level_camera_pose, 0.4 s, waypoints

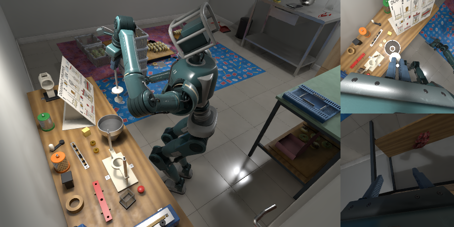R -257 1108 1336, -69 66 -29, 40 0 -92, 80. L -203 512 833, -30 94 17, 47 -1 89, 9. Base. Camera 1790, 6 68 73, 100 -8 0
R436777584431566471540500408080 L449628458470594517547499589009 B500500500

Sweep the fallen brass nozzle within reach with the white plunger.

L449628458470594517547499589000 B507447442
